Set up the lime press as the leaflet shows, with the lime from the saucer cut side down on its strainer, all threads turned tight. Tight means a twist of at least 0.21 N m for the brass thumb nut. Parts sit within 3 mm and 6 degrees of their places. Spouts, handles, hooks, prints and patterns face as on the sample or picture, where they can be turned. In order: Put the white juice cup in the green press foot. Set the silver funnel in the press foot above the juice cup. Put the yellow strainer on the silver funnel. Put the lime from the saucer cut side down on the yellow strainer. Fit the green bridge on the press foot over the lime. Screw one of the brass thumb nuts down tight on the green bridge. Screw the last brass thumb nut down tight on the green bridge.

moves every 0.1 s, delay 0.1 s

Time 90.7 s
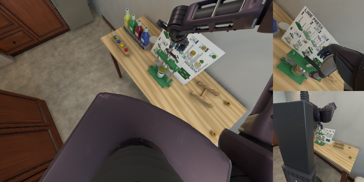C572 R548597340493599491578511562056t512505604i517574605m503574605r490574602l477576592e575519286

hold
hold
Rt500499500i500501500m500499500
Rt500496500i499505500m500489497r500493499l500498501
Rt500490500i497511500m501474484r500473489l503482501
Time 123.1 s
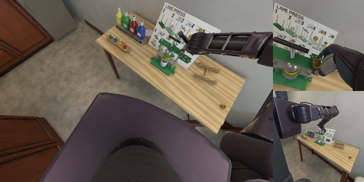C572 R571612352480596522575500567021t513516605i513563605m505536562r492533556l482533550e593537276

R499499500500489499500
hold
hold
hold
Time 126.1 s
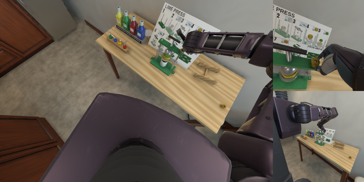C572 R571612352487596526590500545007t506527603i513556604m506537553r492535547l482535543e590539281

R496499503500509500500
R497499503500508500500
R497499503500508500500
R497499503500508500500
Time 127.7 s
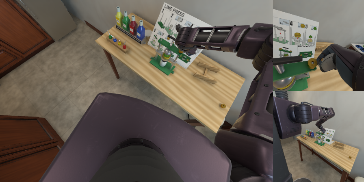C572 R571612352496596529599500513000t509546596i514544601m506537553r491536547l482535543e581539287

R489499507501501501500t508519487
R489499507501502501500
R488499508500503501500t509517487i507470478e492497505
R488499508500502500500t509517488
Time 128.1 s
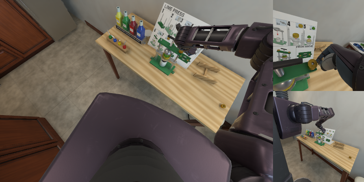C571 R571612352498596529600500508000t508549595i514543602m505538553r491536547l482535543e579538288

hold
hold
R497500502500500500500
Rt509516486i508470478
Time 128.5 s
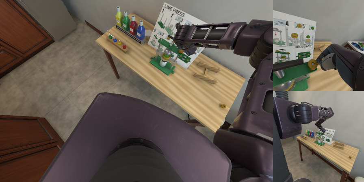C572 R572612351499596529600499506000t508549596i515542602m505539553r491536547l482535543e579538288

Rt509517486i508472480
Rt508517485
Rt508517486i508474480
Rt507512490i507478484m500500498r500501499l500500499
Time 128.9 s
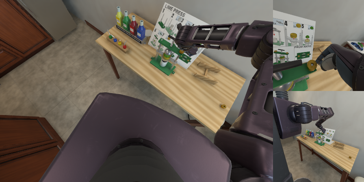C572 R573612351499596528600499506000t508549595i515540601m505539553r491536547l482535543e580538288

R490496505t506509493i506482487m500500499
R485489507501499501500t504495502i504495497m500499502r500500501l500500501
R482485509t500476508i501514503m500498507r501497505l501498505e491487504
R484488508t499466509i501522504m500498506r500497509e493490503
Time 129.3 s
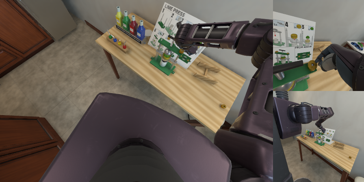C572 R570609352498596529600500506000t510544597i520543602m505538555r491535548l482535544e578536288

Rt498470507i495523504m500500505e497495501
Rt503483502i497513501m500500505
R502500498501497500500i498503500l500500501
R501500499500490500500t503499500i498499499l500500501
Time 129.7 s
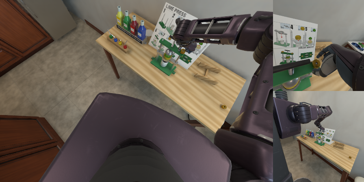C572 R570608353498596530600500508023t510515604i515565606m505537562r491533555l482533547e579534288

R499499499500484500500l500500501
R499499499500482500500l500500501
R499499499500482500500t501501500i499500500l500500501
R500499500500482500500l500500501
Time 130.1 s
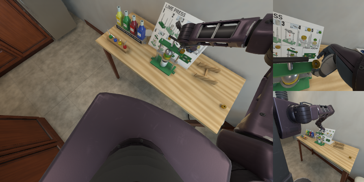C572 R570608353491596528595500532022t511515604i514563605m505537563r491533555l482533549e584533284

R500499500500482500500i499499500
R499499500500482500500t501501501
R499499500500482500500l501500501e515502487
R499499500501482500500
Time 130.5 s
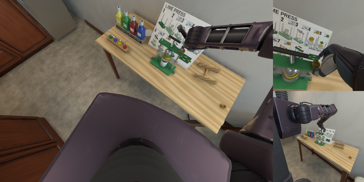C572 R570608353484596524583500555021t512516605i513563605m505537563r491533555l482533549e589532280

R500500500501482500500
R500500500500481500500e513506488
R499500500500484500500
R499501500500492500500e507508494
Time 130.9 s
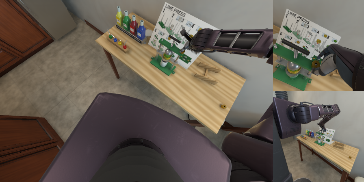C572 R570608353478596520566500575021t512516605i513563605m505537563r491533555l482533550e594534275

R498502500
R498505500500500500500
R498506500
R499507499
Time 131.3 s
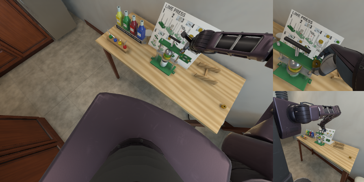C572 R570610353478596519565500576021t512516605i513563605m505537563r491533555l482533550e595537275

R499506499
hold
hold
hold
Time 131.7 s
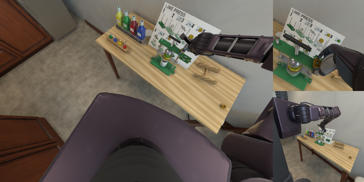C572 R570612353477596519565500576021t512516605i513563605m505537563r491533555l482533550e595538275

Rt500506500i500495500
hold
Rt500506500i500495500
Rt500501500i500495500
Rt501514496i501488497m500500499
Rt503528489i504474490m500500497r500500498l500500498
Rt505539480i507464480
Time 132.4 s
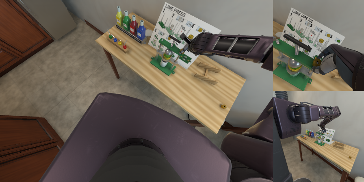C572 R570612353477596519565500576013t513522605i513558605m505537562r491533555l482533550e595538275

Rt504539480i506464480m500500497r500500497
Rt503540477i506461476m500500497l501500498
R501498497500502500500r500500498
R502498496500505500500t501537478i507462476m500500497r500500498l501500498
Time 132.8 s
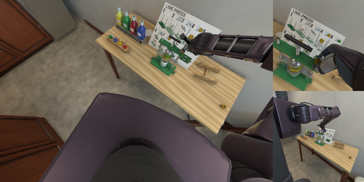C572 R570612353477596519565500576007t516527604i514556605m505537558r491533553l482533547e595538275

R503499496500507500500i507461476r500500498l500500498
R502498497500507500500
R502498496500508500500m500500498r500500498l500500498
R503499496500509500500
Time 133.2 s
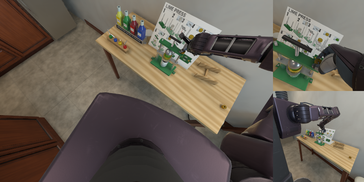C572 R570612353479595521571500570007t516527603i514556605m505537556r492533550l482534545e594538275

R503499496500509500500
R503499496500509500500m500501498r500501499l500501499
R503499496500510500500
R503499495499510499500
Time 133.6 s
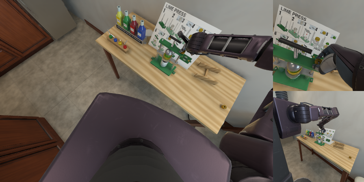C572 R570612353481595524579500561007t514527603i514556605m505538554r492533549l482534544e593539277

R504499495499509499500
R504499495500509500500i506461475r500501499l500501499
R504499495500510500500
R504499495500509500500
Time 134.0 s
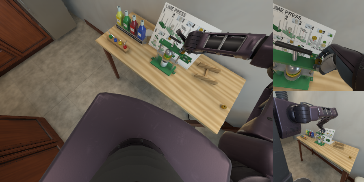C572 R569612353484595526586500552007t512527603i515556605m505538553r492534548l482535543e591540279

R504499495500507499500
R504499494500505499500
R505499494499504499500t507535479r500501499
R505499494499504500500
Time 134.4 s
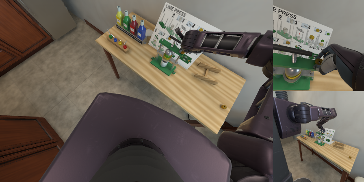C572 R569612353486595527589500545007t511528603i515556605m505538553r492535548l481535543e590540280

R505499494500504500500
R505499494500504499500
R505499494500505499500
hold
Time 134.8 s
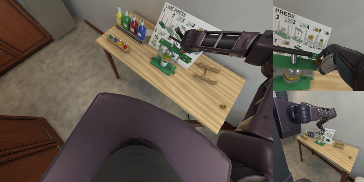C572 R569612353487595527591500542007t510528603i516556605m505538553r492535547l481535542e589540280

R505499494500504500500t509535479r500501500
R505499494500505500500
hold
R505499494499504499500
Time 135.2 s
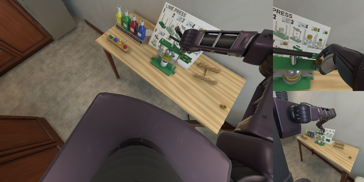C572 R569612353488595528593501538007t510528603i516556605m505538553r492536547l481535542e589540281

R504499493499505499500
R504499493500505499500
R505499493500504500500t510535479i505462476
R505499493500504500500
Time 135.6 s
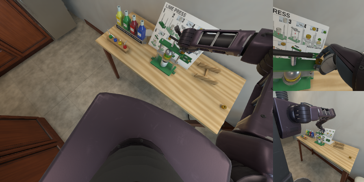C572 R569612353490595528594500534006t510528603i516556605m505538553r492536547l481535542e588540281

R505499493500505500500
R504499493500505499500e497496502
R504499493499504499500
R504499493499504499500
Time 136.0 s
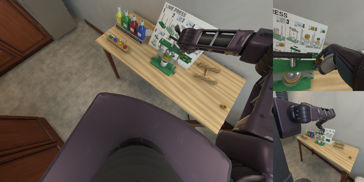C572 R569612353491595529595500530007t512528603i516556605m505538553r492536547l481535542e586540282

R504499493499505500500
R501499497500499500500t510535479
hold
Rt503532479i505463477
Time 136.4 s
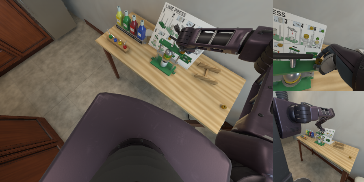C572 R569612354491595529595500531000t521540599i515551604m505538553r492536547l481535542e586540283

Rt496513492i506468478
Rt495509496i506470480
R493497491t497508496
R494492488t496502499i505475485m500500501r500499501l500499501
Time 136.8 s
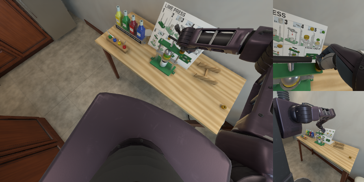C572 R570612353491595529595500530000t522553592i514547603m505538553r492536547l481535542e585540282

R494485485t494485508i501492496m500501503l501498504e503486496
R494485484t493467512i498510501m500499507r500497505l500499504e502486497
R494491487t493463512i498515501m500499508r500499505l500499504e500492499
Ri498514501m500498505r500499504
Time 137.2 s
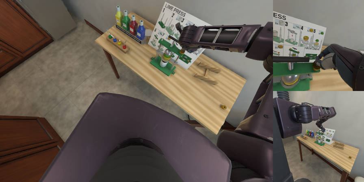C572 R569608350491595529595500531000t517535602i514552604m506538557r492534550l482534546e586535281

Rt497487501i499509500m500499503r500500502
R501503504499495500500i500502500r500500502l500500501
R500501502500487500500l501500501
R499499499500482500500t499500500r500500503l501499502
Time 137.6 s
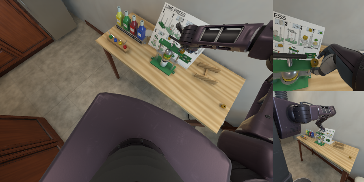C572 R569608351489596528594500535022t514515605i512564605m506536562r492534553l481533548e588535281

R499498498500481500500i500499500
R499499499500482500500l500500501
R499499501500481500500
R499500501500481500500
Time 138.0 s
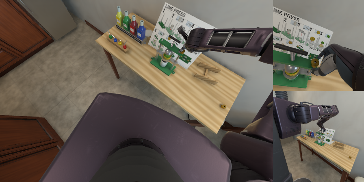C572 R569608351482596524581500559021t513516605i512563605m506536562r492534556l482533550e593534277

R500499500501482500500
R499500500501487500500
R499502499500494500500
R498504499
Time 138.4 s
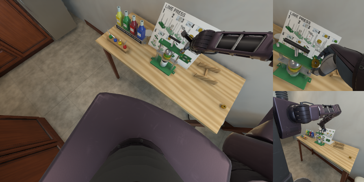C572 R569608351478595520566500575021t513516605i512563605m506536562r492534556l482533550e595534274

R498505500
R498506500
R499507500
R499506499i500499501
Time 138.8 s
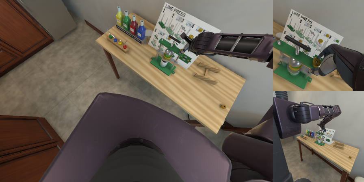C572 R569610351478595520566500575022t513516605i512564605m506536562r492534556l482533550e595536274

hold
Ri501497501
Ri501496500
hold
R499500501
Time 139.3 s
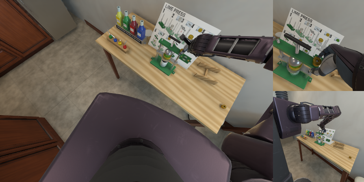C572 R569611351478595520566500575022t513516605i513565606m506536562r492534556l482533550e595537274

R501500503i500495499
R501500502
hold
hold
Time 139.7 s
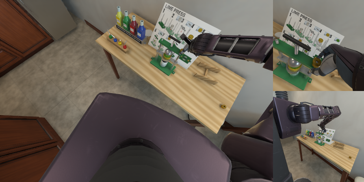C572 R570612352477595520566500575020t513516605i513561605m506536562r492534556l482533550e595537275

Rt500503500
Rt500506500i499500500
hold
Rt500505500
Rt499505500
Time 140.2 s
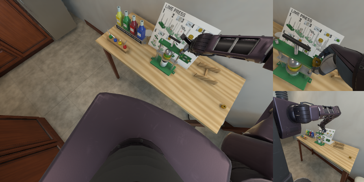C572 R570612352477595520566500575015t513521605i512561605m506536562r492534556l482533550e595537275

Rt499505500
Rt500504499i501496500
Rt502520493i503478494m500500499r500500498l500500499
Rt504535482i506464483m500500497l500500498
Rt506541475i508459476r500500497l501500498
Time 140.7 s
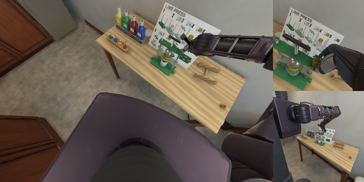C572 R570612352477595520566500575010t513524604i513559605m506536561r492534554l482533549e595537275

Rm500500497l501500498
R499499500500501500500t507541475i508459476m500500497r500500498l501501498
R500500501500503499500r500500498l500500498
R500500501500505499500m500500497r500500498l500500498
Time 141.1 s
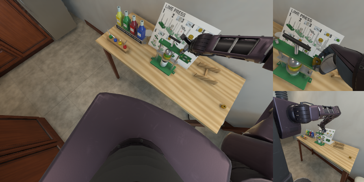C572 R570612352478595520567500574009t513525604i512559605m506536557r492534552l483534546e595537275

R500500501500506500500
R500500501500507500500m500500497r500500498l500500498
R500500501500508500500
R500500501500509500500m500501498r500500498
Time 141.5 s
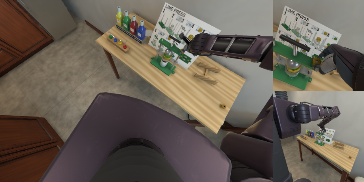C572 R570612352480595522574500568009t513525604i512559605m506536554r492534550l482533544e594538277

R500499501500509500500
R500500501500509499500
R500500501500509499500m500501500r499501499l500501499
R500500500500509500500
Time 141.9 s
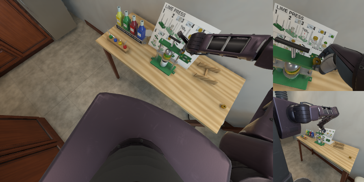C572 R570612352483596524581499558010t513525604i512559605m506537553r492534549l482534544e592538279

R500500500500509500500e494497505
R500500500500509500500
R500499500500509500500r500501499l500501500
R500500501500508500500
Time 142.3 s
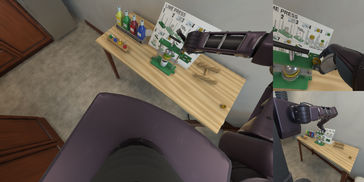C572 R570611352486595526588500548010t514525604i512559605m506538553r491535548l482535543e590538280

R500500500500508500500
R500499500500509500500
R500500500500509500500
R500500500500509500500
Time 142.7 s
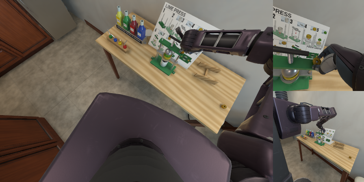C572 R570611352489595528593500537010t514525604i512559605m506538553r491535547l482535543e588538282

R501500500500509500500
R501500500499509500500
R500500500499509499500
R500500500500509499500
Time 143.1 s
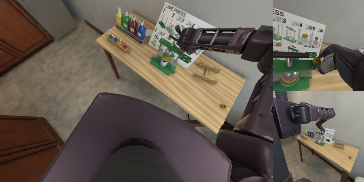C572 R570611352493596528597500526010t514525604i512559605m506538553r491535547l482535543e585539284

R501500500500508500500e493497505
R501500500500508500500
R500500500500509500500e490494506
R501500500500509500500
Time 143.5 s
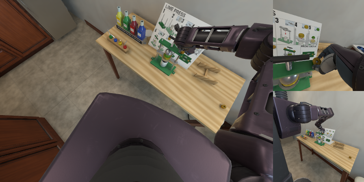C572 R570612352496596529599500514010t514525604i512559605m506538553r491535547l482535543e582538287

R501500499500509500500
R501499499500506500500
R501499499500503500500
R501500499
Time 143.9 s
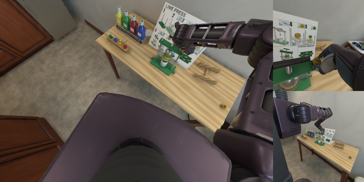C572 R570612352498596529600500506010t513525604i512559605m506538553r491535547l482535543e580538288

hold
R500499499500500500500
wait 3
R500500499
R499499499500500500500
hold
hold
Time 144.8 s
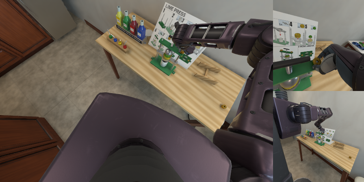C572 R570612352498596529600500507010t513526604i512560605m506538553r491535547l482535543e579538288

hold
R501499499500499500500t504526489i505471489
R502499499500498500500t501505499i501495499
R502499499500496499500t500499500i500502500
R501500499500494499500t500498499i500505500
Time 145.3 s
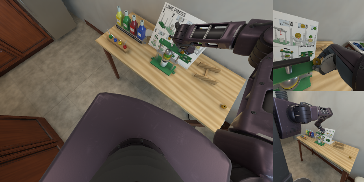C572 R570612352497596529600500509013t513523605i512559605m506538553r491535547l482535543e581538287

R500500499500493500500t499493499i500507500m500500501r500500501l500499501
R500500499500492500500t499492499m500499504l500500502
R500499500500488500500i500500501m500498506r500499505l500499503
R499499500500484500500t500498500i500497500m500499506r500499504l501498503
